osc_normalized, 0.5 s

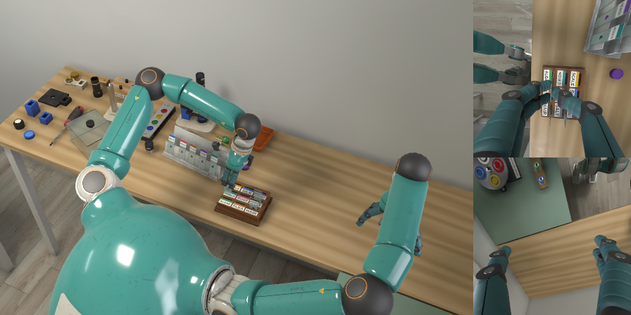R 435 -422 1080, 0 0 -100, 0 100 0, 126, tips 0 -75 146, 12 74 147, -12 74 147. L 422 65 929, -11 16 -98, 96 27 -6, 0, tips 0 6 144, 12 -7 146, -12 -6 146. Base. Camera -382 -601 2140, 53 43 -73, 63 -78 1

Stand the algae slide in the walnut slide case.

[0.000, 0.000, 0.000, 0.000, 0.000, 0.000, -1.00, 0.000, 0.000, 0.000, 0.000, 0.000, 0.000, 0.000, 0.000, 0.000, -0.001, -0.016, -0.035, -0.002, 0.015, -0.020, 1.00, 0.000, 0.000, 0.000, 0.000, 0.000, 0.000, 0.000, 0.000, 0.000, 0.000, 0.000, 0.000]
